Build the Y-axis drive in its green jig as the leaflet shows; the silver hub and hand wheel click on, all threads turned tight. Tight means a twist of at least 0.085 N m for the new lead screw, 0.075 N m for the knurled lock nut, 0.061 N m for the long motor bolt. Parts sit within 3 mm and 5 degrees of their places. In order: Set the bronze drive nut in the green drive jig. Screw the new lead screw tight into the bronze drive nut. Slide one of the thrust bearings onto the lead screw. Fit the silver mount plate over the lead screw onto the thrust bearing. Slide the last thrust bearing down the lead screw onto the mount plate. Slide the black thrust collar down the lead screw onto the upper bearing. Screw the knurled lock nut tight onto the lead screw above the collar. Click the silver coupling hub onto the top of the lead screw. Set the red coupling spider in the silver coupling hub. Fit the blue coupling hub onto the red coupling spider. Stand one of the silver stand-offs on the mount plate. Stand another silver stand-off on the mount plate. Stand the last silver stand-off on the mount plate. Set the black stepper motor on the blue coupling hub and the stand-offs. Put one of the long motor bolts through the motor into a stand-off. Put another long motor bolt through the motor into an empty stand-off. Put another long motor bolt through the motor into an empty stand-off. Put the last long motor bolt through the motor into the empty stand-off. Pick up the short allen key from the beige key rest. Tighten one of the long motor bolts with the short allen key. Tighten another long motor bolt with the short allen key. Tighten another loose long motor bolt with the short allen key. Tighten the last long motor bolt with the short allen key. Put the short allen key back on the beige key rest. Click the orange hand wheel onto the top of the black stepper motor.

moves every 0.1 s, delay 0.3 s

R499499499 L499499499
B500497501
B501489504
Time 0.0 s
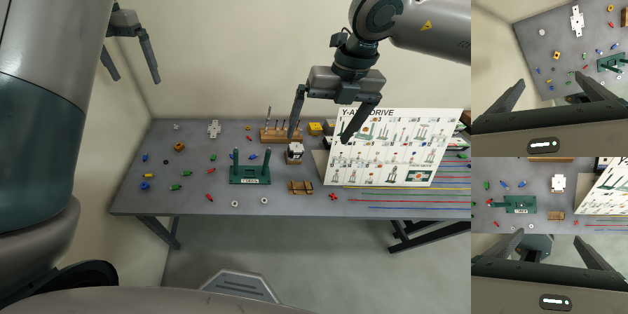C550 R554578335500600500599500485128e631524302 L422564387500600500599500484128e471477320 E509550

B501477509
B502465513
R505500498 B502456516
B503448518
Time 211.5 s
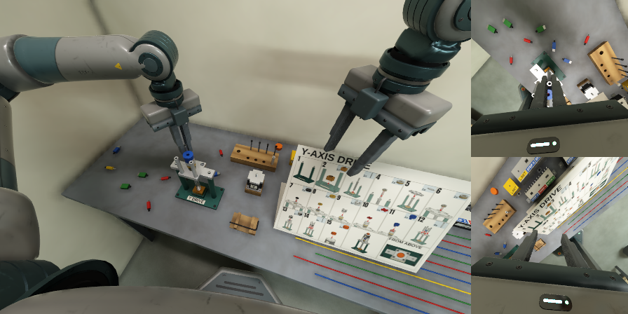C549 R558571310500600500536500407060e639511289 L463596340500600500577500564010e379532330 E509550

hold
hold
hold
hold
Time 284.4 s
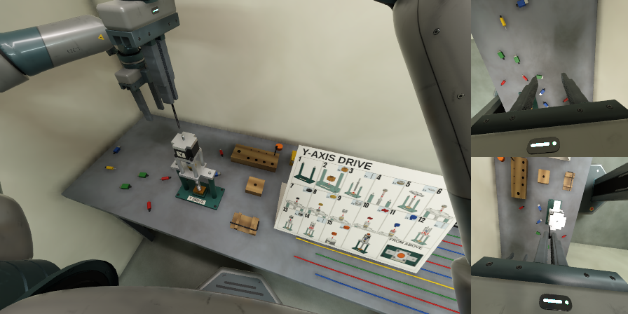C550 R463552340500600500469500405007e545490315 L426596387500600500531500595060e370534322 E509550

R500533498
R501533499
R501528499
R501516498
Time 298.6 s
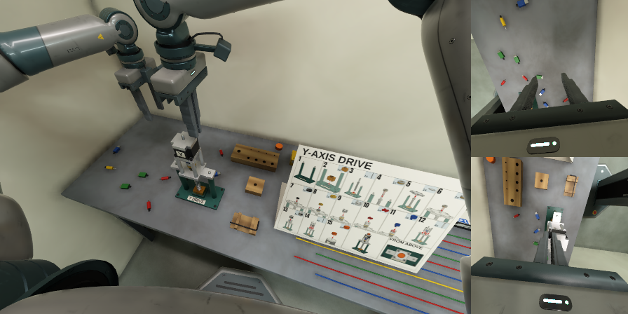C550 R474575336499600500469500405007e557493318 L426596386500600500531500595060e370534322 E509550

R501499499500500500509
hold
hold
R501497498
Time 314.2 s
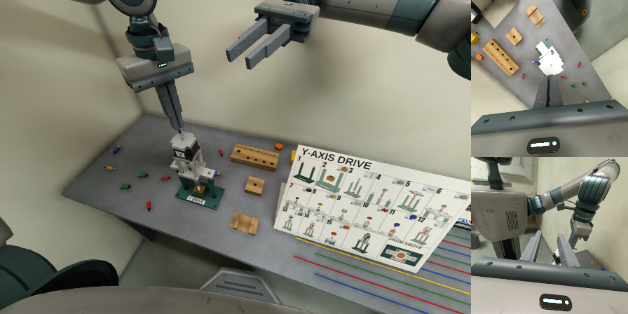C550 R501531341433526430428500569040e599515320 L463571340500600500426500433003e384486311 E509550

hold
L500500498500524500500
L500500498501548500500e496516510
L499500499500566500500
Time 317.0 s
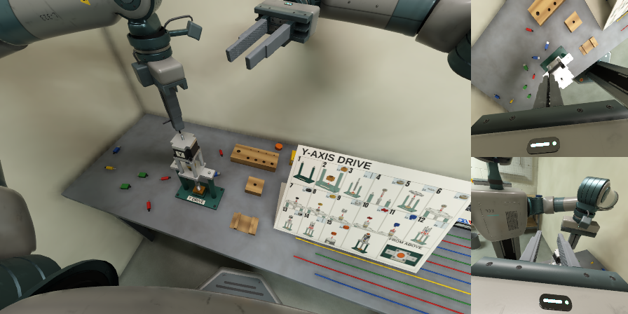C550 R501531341433526430428500569040e599515320 L463572340500600500563500422003e380519327 E509550

L500492499501497501500
L500492499501476501500
L501495499500453501500e501488497
L501498499500437500500e499485494
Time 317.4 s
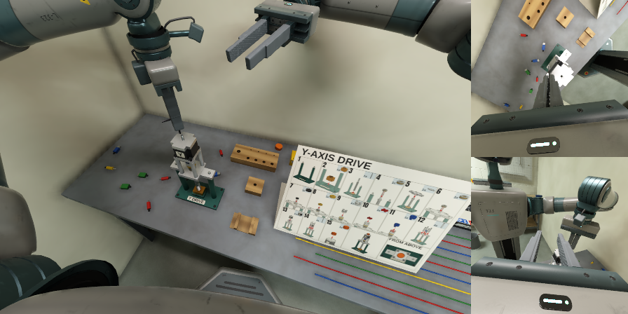C550 R501531341433526430428500569040e599515320 L463572340501600500546499411003e380520327 E509550

L500499499500431500500
L500499499500429500500
L500499499500429500500e499487494
L500499499500428500500
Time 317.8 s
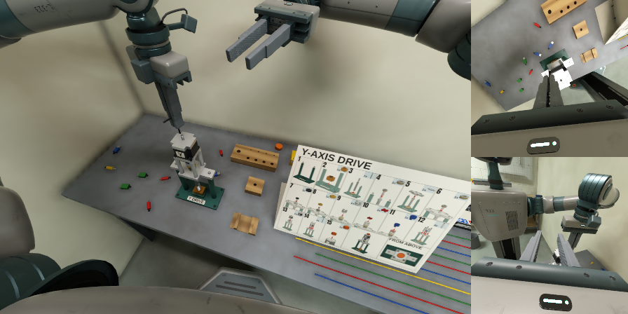C550 R501531341433526430428500569040e599515320 L463570340500600500579500439003e380516326 E509550

L500499498501428500500
L500499498501428500500e500485493
L500499498500429500500
L500498498500429500500
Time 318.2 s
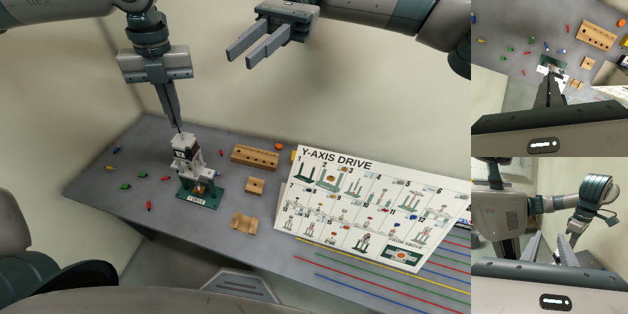C550 R501531341433526430428500569040e599515320 L462570340500600500598500519003e380511324 E509550

L500498498500428500500e501485493
L501499498500428500500
L501499498501428500500e503482492
L501499498501429500500
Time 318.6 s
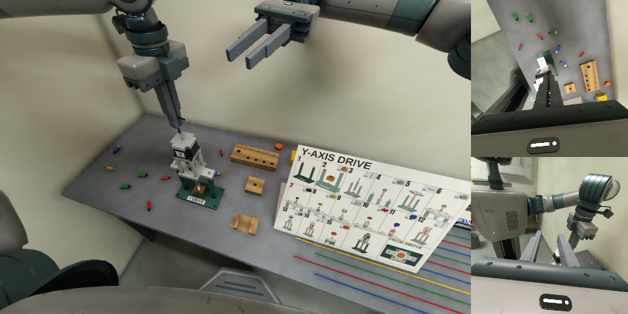C550 R501531341433526430428500569040e599515320 L462570340500600500550500587003e380507321 E509550

L501499497501429500500e504481491
L501499497500428500500
L502499498500428500500
L502499499500428500500e507481492
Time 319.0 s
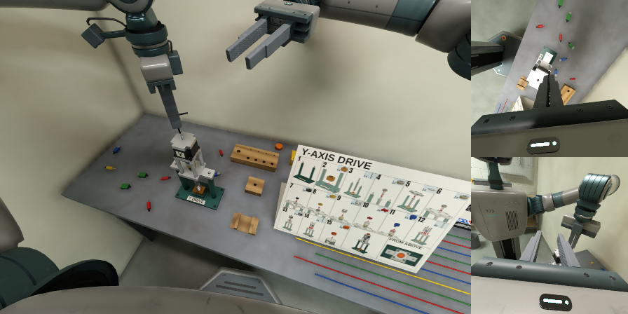C550 R501531341433526430428500569040e599515320 L462570340500600500457500590003e380501318 E509550

L502498499500428500500
L502498499500428500500
L501498498500429501500e510478491
L501499499500429501500
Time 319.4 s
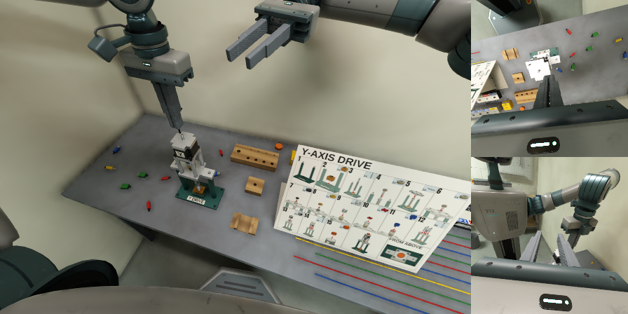C550 R501531341433526430428500569040e599515320 L462570340500600500403500526003e381494315 E509550

L501499499500431501500
L501501499500444500500
L501502499500461500500e503499501
L501502499500479500500
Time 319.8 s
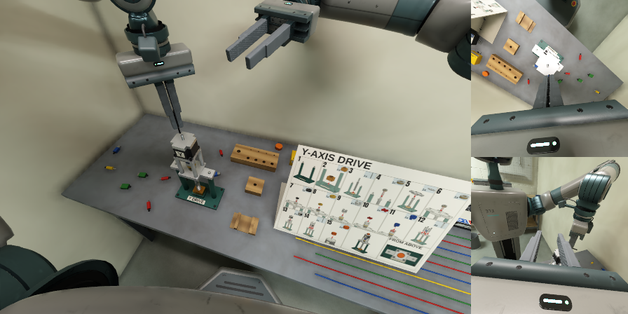C550 R501531341433526430428500569040e599515320 L463570340500600500417500444003e384487311 E509550

L500502499
L501502499
L501503498
hold
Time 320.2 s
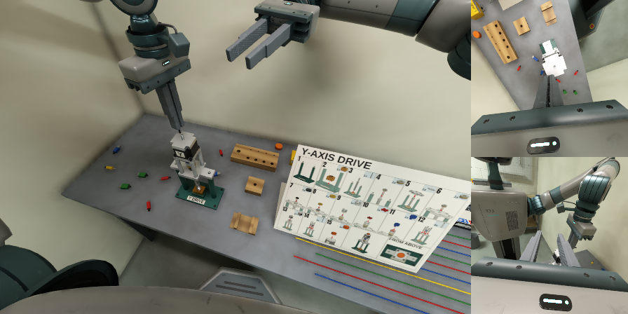C550 R501531341433526430428500569040e599515320 L463571340500600500449500414003e385484310 E509550

hold
L500500499
hold
hold
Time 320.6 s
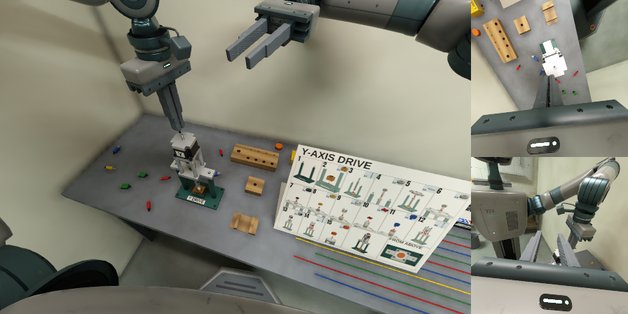C550 R501530341433526430428500569040e599515320 L463572340500600500450500413003e385484311 E509550

L500500499501523500500
L500500498501547500500
L500500498500564500500
L500500499500570500500
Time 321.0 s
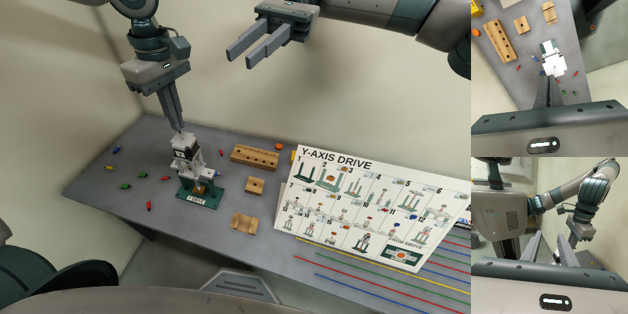C550 R501530341433526430428500569040e599515320 L463572340500600500449500414003e385485311 E509550

L500500499500571500500e494522513
L500500499500571500500
L499500499500571500500e495519510
L499500499500571500500
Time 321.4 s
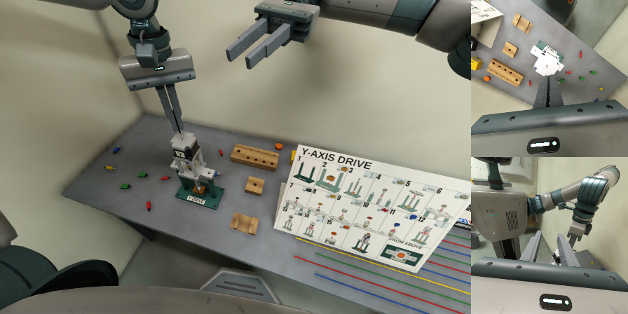C550 R501530341433526430428500569040e599515320 L463572340500600500404500470003e383491314 E509550

L500500499500571500500
L500500500500571500500e497519509
L500500500500571500500
L500500500500571500500e498517508
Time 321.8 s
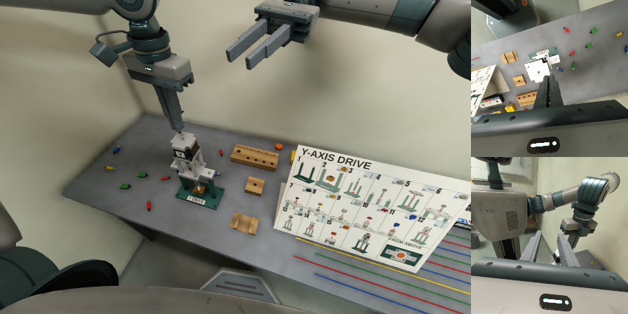C550 R501531341433526430428500569040e599515320 L462572340500600500415500552003e381498317 E509550

L500500500500571500500
L500500500500571500500e500516509
L501500500500572500500
L501500500500572500500
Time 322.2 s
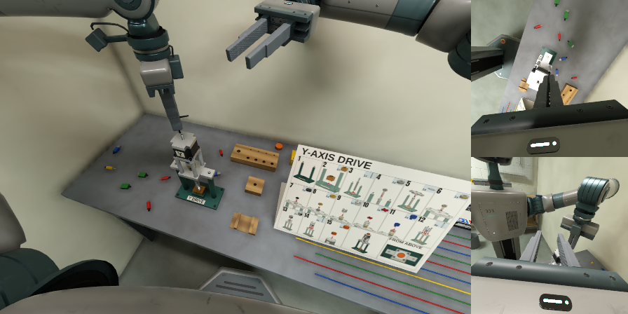C550 R501530341433526430428500569040e599514320 L462572340500600500473500596003e379504320 E509550

L501500500500571500500e502515508
L501500499500571500500
L501500499500571500500
L501500499500571500500e503515508
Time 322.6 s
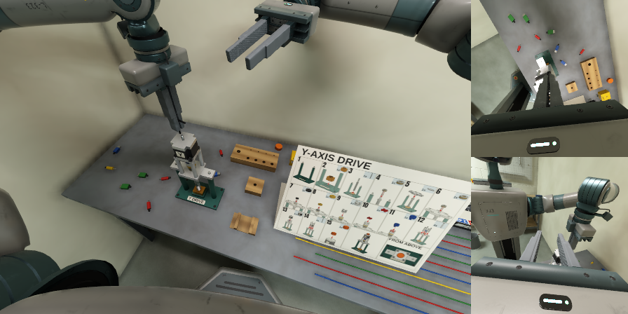C550 R501531341433526430428500569040e599515320 L462573340500600500555500584003e379510323 E509550

L501500499500571500500
L501500499500571500500e504512507
L501500498501571500500
L501500498501569500500
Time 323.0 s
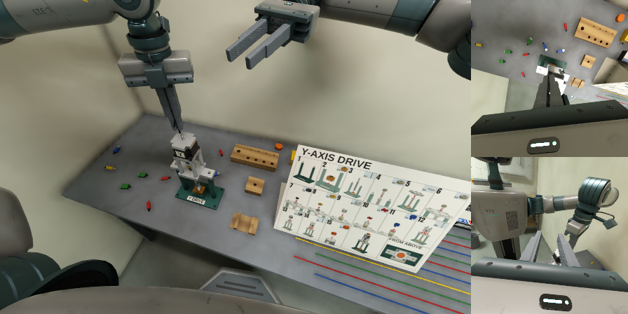C550 R501531341433526430428500569040e599515320 L462572340501600500600499503003e379515325 E509550

L501500498501557501500
L501500499500541501500e503507505
L501499499500523501500
L500498499
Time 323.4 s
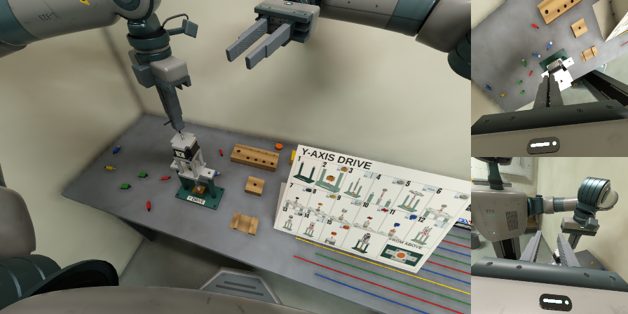C550 R501531341433526430428500569040e599515320 L463572340501600500570500428003e380519327 E509550

L500495499
L500492499501497500500
L500492499501476500500
L500495499500453500500
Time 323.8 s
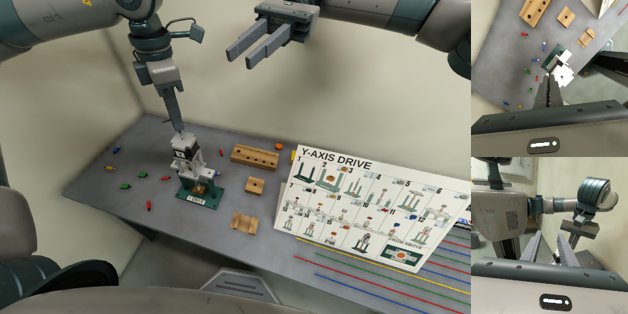C550 R501531341433526430428500569040e599515320 L463572340500600500547500412003e381521328 E509550

L501498499500437500500e500488496
L500498499500431500500
L500499499500429500500e499486494
L500499499500428500500
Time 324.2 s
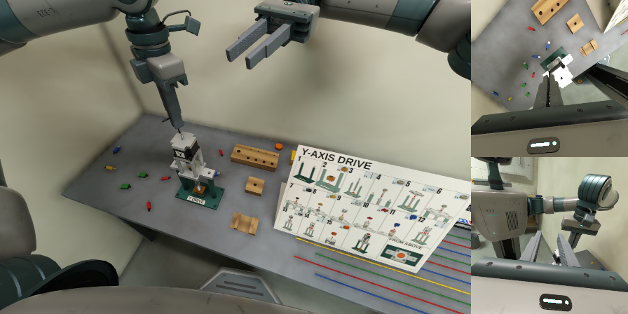C550 R501531341433526430428500569040e599515320 L463571340500600500574500433003e380519327 E509550

L500499499500428500500e500485494
L500499498500428500500
L500499498500429500500e500484493
L500499498500429500500
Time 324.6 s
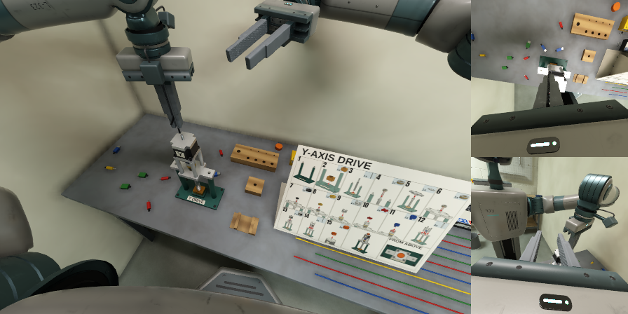C550 R501531341433526430428500569040e599515320 L462571340500600500599500511003e380514325 E509550

L500498498500429500500
L500498498501428500500e501485493
L501499498501428500500
L501499497500428500500e503483492
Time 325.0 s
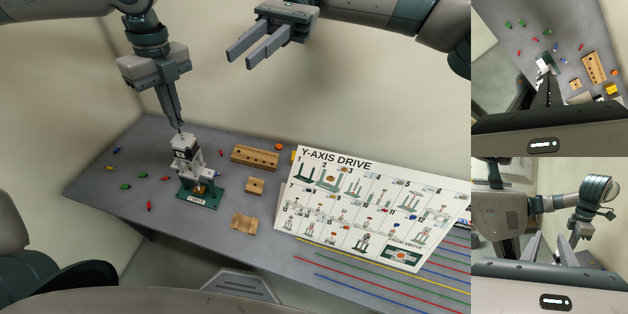C550 R501531341433526430428500569040e599515320 L462571340500600500557500582003e379509323 E509550

L501499497500428500500
L501499498500428500500e504482492
L501499498500429500500
L501499498500429500500
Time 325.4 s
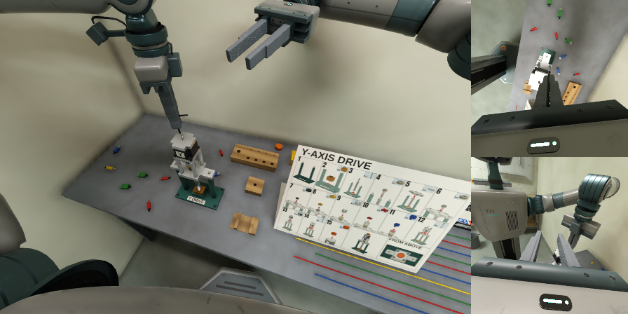C550 R501531341433526430428500569040e599515320 L462571340500600500475500597003e380503320 E509550

L501499498500429501500e507481493
L502499499500428501500
L502498499500428501500
L502498499501428500500e509479491
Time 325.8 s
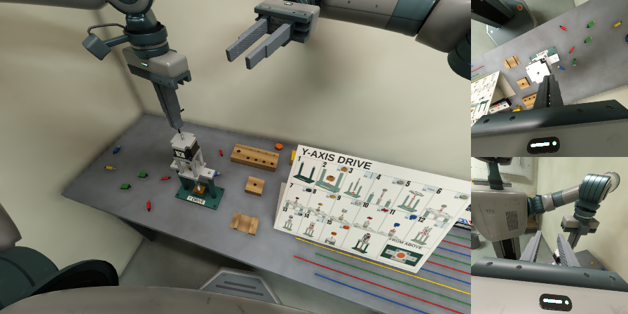C550 R501531341433526430428500569040e599515320 L462571340500600500416501554003e380497317 E509550

L501499499501428500500
L501499499500431500500e511478490
L501500499500445500500
L501501499500461500500
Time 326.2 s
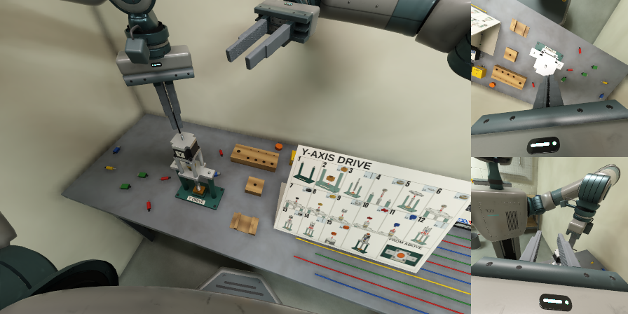C550 R501531341433526430428500569040e599515320 L463571340500600500408500461003e383491313 E509550

L501502499500479500500
L501502499
L501503499500497501500
L501503499
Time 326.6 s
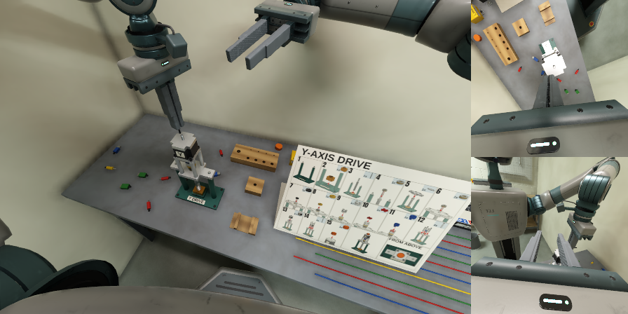C550 R501531341433526430428500569040e599515320 L463571340500600500445500417003e385484310 E509550

L501503498
hold
hold
hold
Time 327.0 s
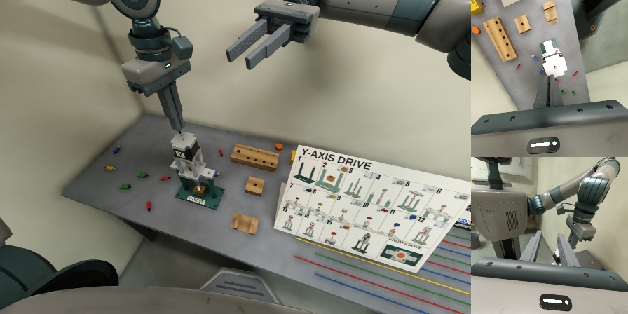C550 R501531341433526430428500569040e599515320 L463572340500600500452500412003e386483310 E509550

hold
L500500499500524499500
L500500498500548499500e493518509
L500500498500565499500
L500500498500570500500
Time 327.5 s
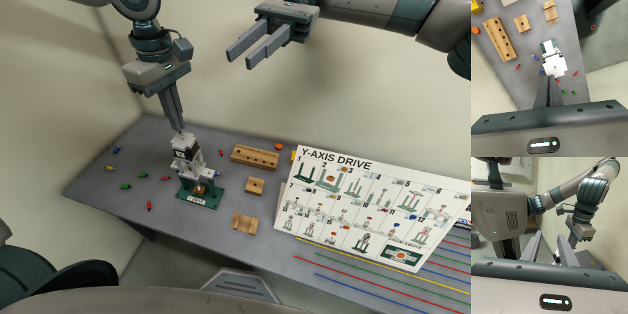C550 R501531341433526430428500569040e599515320 L463573340499600500451500413003e386483310 E509550

L500500499500572500500e493523513
L500500499500572500500
L500500499499572500500
L500500499500572499500e495521510
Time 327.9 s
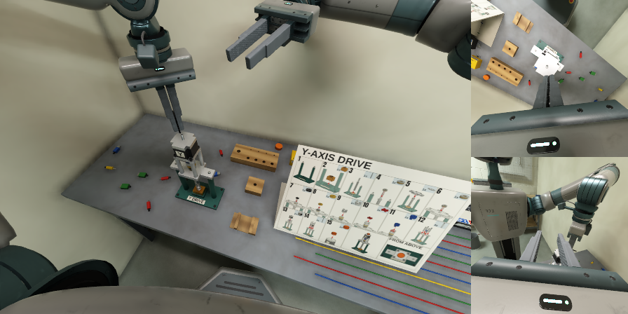C550 R501531341433526430428500569040e599515320 L463572340500600500405500469003e383489313 E509550

L500500499499572499500
L500500499500572499500
L500500500500571500500e497520510
L500500500500571500500
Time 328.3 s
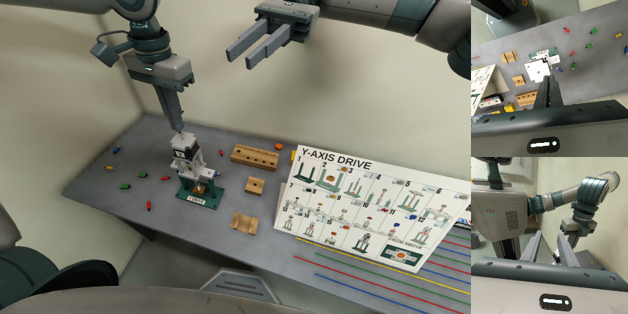C550 R501531341433526430428500569040e599515320 L462573340500600500414500552003e381497317 E509550

L500500500500571500500e499517509
L501500500500572500500
L501500500500572500500e502516509
L501500500500572500500
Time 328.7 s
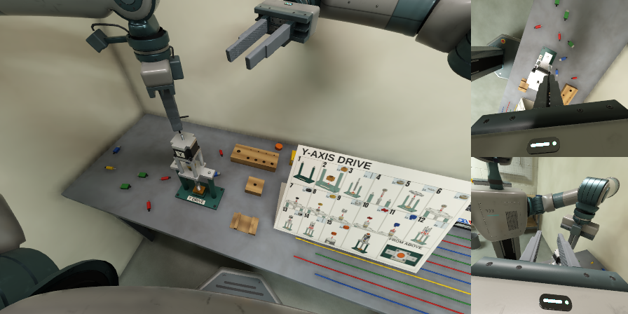C550 R501531341433526430428500569040e599515320 L462573340500600500483500598003e380503320 E509550

L501500499500571500500e501516508
L501500499500571500500
L501500499500571500500e502515508
L501500499500572500500
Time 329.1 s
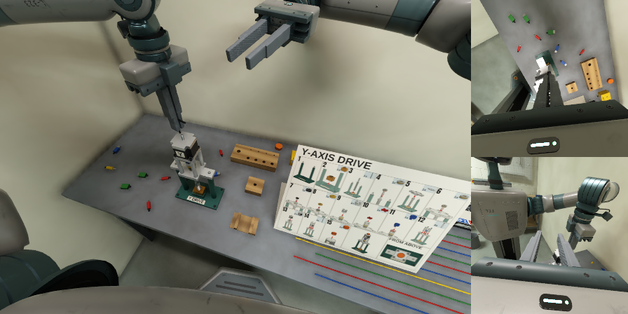C550 R501531341433526430428500569040e599515320 L462573340500600500563500577003e379508322 E509550

L501500499500572500500e504515508
L501500499500572500500
L501500499500571500500e504513507
L501500498500569500500
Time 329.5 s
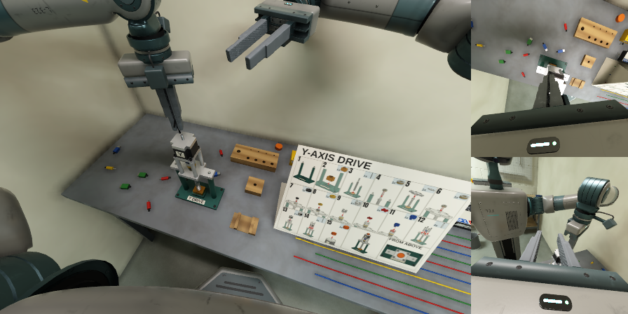C550 R501531341433526430428500569040e599515320 L462573340500600500600500503003e379514325 E509550

L501500498500556500500
L501500498500541500500
L501499499500523501500
L501498499
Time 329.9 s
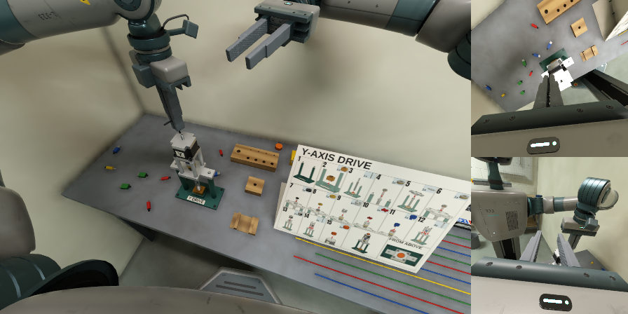C550 R501531341433526430428500569040e599515320 L463573340500600500569500428003e380518327 E509550

L501495499
L500492499501497500500
L500492499501476500500e500490497
L500495499501453500500e499487495
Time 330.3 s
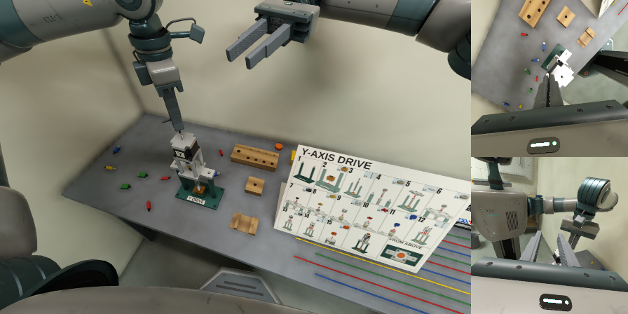C550 R501531341433526430428500569040e599515320 L463573340500600499547500412003e381521328 E509550

L500498499500437500500e499486494
L500499499500431500500
L500499499500429500500e499486494
L500499499500428500500
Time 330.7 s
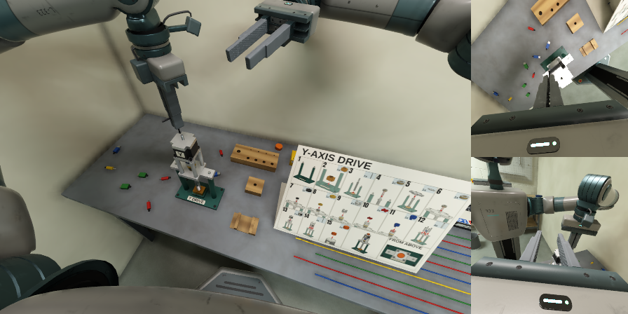C550 R501531341433526430428500569040e599515320 L463571340500600500566500425003e380518327 E509550

L500499498500428500500
L500499498500428500500e500486494
L500498498501429500500
L500498498501429500500e499484492
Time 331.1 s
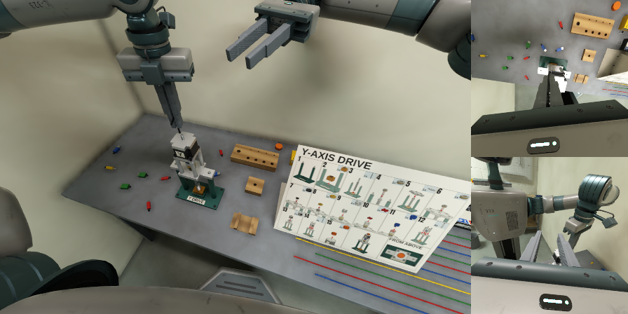C550 R501531341433526430428500569040e599515320 L462571340500600500600500510003e380513325 E509550

L501499498501429500500
L500499498500428500500e502485493
L501499498500428500500
L501499498500428500500e503483493
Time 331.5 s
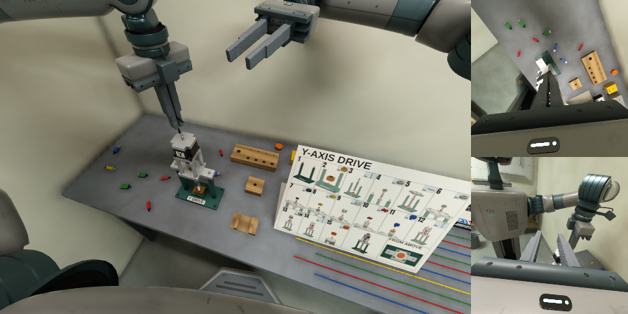C550 R501531341433526430428500569040e599515320 L462571340500600500558500582003e379508322 E509550

L501499498500428500500
L501499498500428500500e504482492
L501499498501429500500
L502498498501429500500
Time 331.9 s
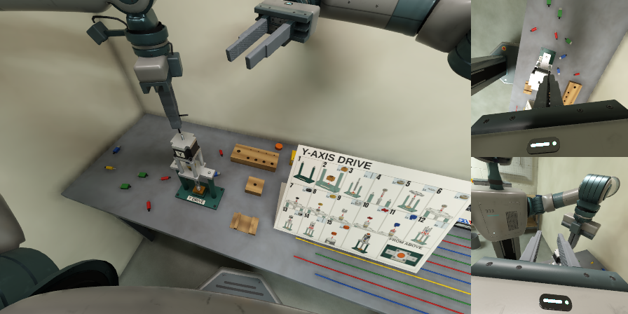C550 R501531341433526430428500569040e599515320 L462571340500600500476500597003e380502319 E509550

L501498498501429500500e507481492
L501499498500428500500
L502499499500428500500e509479491
L502499499500428500500
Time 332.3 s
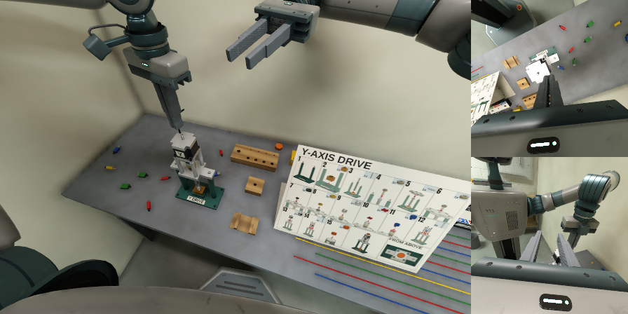C550 R501531341433526430428500569040e599515320 L462571340500600500411500545003e381496316 E509550

L502498499500428501500e512477490
L501499499500431501500
L501500499500445500500e508488496
L501501499500461500500e502501503
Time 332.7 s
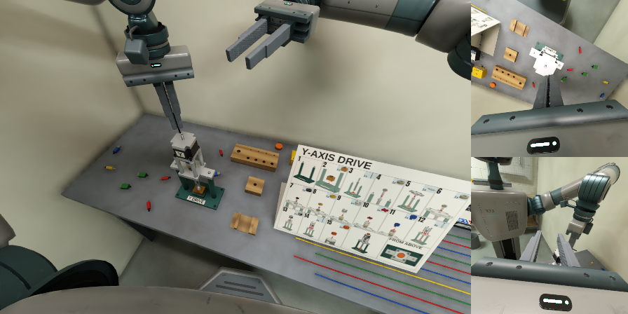C550 R501531341433526430428500569040e599515320 L463571340500600500408500462003e383489313 E509550

L501502499500479500500
L500502499
L500503499500497500500
L501503498
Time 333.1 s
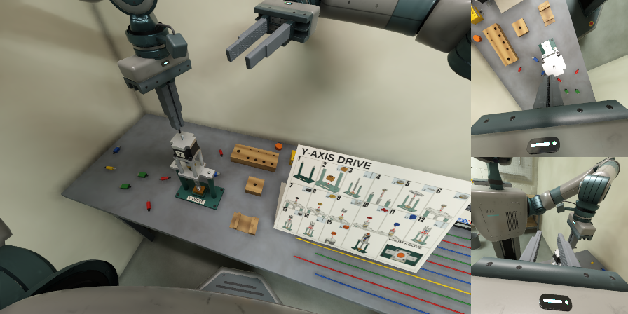C549 R501530341433526430428500569040e599515320 L463571340500600500447500415003e385484310 E509550

L501503498
hold
L501500499
hold
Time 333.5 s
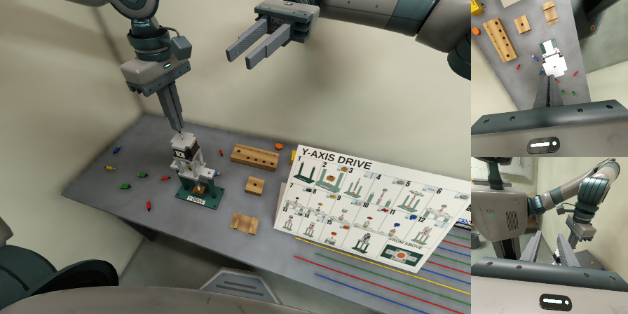C550 R501531341433526430428500569040e599515320 L463572340500600500451500413003e385485311 E509550

hold
L500500499500524500500
L500500498500548500500
L500500498500565500500
L500500498500570499500e492522511
